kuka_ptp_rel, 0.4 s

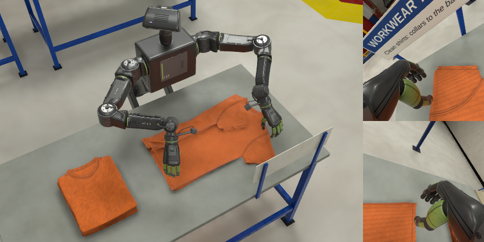R joints 94 48 -93 100 55 -83 84, 565 -259 127, 1 1 -100, 87 -49 0, 47, tips 14 16 124, 21 77 125, 4 78 126, -13 78 122, -28 80 109. L joints 104 44 -109 89 -112 60 -119, 612 247 127, 0 0 -100, -99 -14 0, 47, tips 15 -16 125, 21 -78 125, 4 -78 126, -13 -78 121, -28 -80 109. Torso joints 355. Base. Camera 1489 -751 1721, -56 32 -77, 51 86 -1

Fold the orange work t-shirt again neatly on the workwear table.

R: PTP_REL {A1 -0.36, A2 0.14, A3 0.00, A4 -0.85, A5 -0.03, A6 1.52, A7 -1.84}
R: GRIP(47.5)
L: PTP_REL {A1 -0.98, A2 -2.30, A3 0.42, A4 -3.70, A5 0.93, A6 -0.93, A7 -1.80}
L: GRIP(47.2)
